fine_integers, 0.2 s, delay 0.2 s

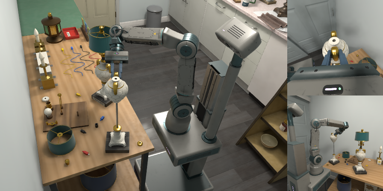R 417 -57 470, 26 79 -55, 95 -32 0, 24. Base. Camera 659 859 1204, -29 -68 -67, -94 35 5
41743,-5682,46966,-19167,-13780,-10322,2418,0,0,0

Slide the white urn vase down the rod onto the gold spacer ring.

41662,-5747,45102,-19038,-13685,-10444,1380,8,0,4
